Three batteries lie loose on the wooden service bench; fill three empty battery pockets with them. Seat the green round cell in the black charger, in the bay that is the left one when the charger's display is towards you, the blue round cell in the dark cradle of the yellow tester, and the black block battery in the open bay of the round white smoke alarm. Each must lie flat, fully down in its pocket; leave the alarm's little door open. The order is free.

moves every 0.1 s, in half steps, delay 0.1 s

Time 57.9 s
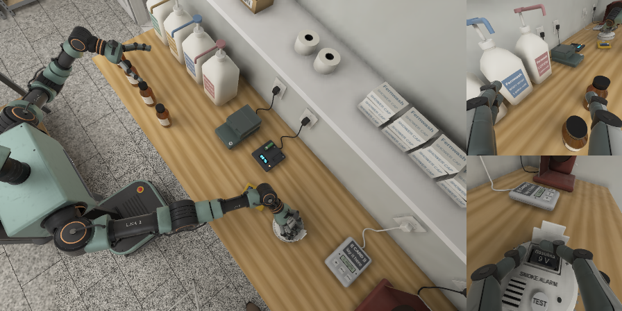C570 R579748256562557447447481418041t500461648i512501642m488536649e465711267 L413705428590544493482522404126t500575645i512426647m488426647e301728413

hold
Rt500494501
Rt500505501
Rt500512500
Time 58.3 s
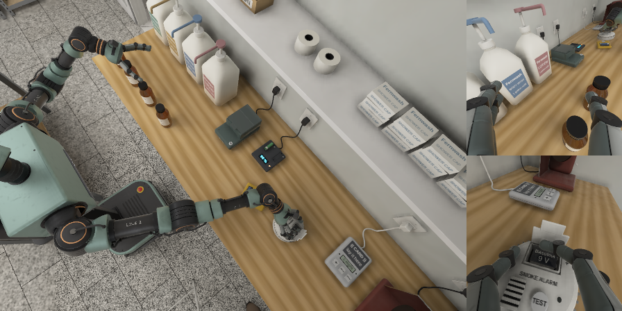C570 R579749256562557447447481417049t500452648i512501642m488536649e465711267 L413705428590544493482522404126t500575645i512426647m488426647e301728413

R495498497t500509497i500512503m500502498
R488482500t500498497i500545505m500510498
R476462504t500485496i500546505m500517498
R463444506t500484499
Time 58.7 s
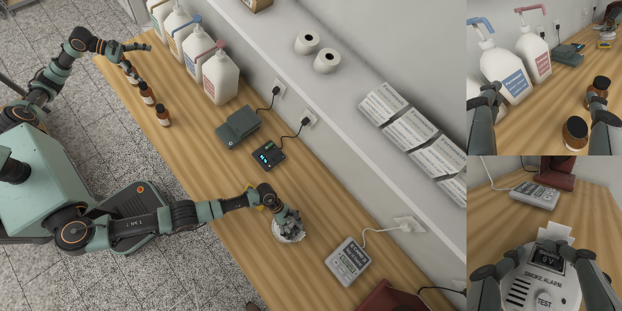C570 R578748256562557447447481417048t500461646i512512645m488538648e465713266 L413705428590544493482522404126t500575645i512426647m488426647e301728413

R452436504t500490500i500521499
R445430501
R438426494
R437430488
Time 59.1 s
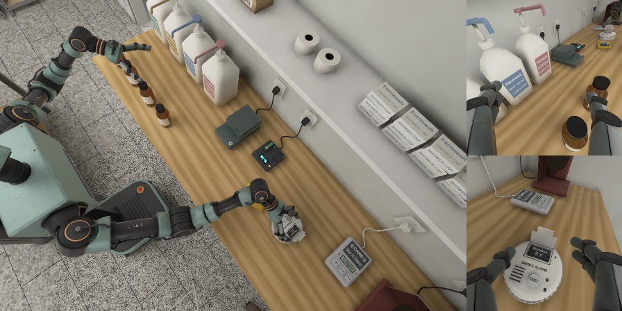C570 R568733258563557447447481417090t500445645i512551647m488553647e460726260 L413705428590544493482522404126t500575645i512426647m488426647e301728413

R449448484
R465466487
R485482492
R495494497
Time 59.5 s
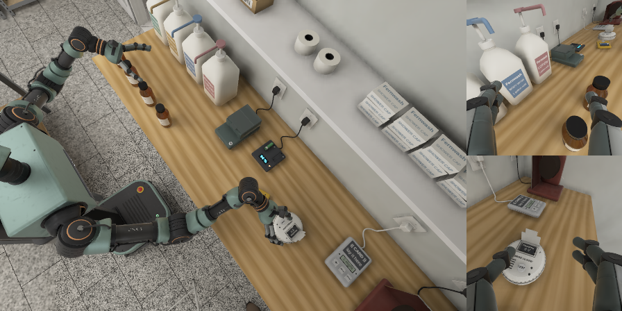C570 R559724255563557447447481417090t500445646i512552647m488553647e459729256 L413705428590544493482522404126t500575645i512426647m488426647e301728413

hold
hold
hold
hold
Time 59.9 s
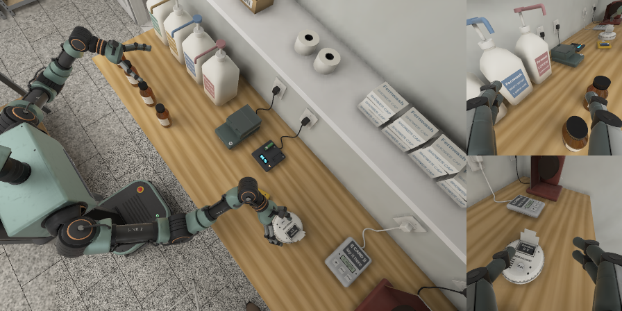C570 R558724255562557447447481417090t500445646i512553647m488553647e459729256 L413705428590544493482522404126t500575645i512426647m488426647e301728413

R500498498
hold
R500498498
hold
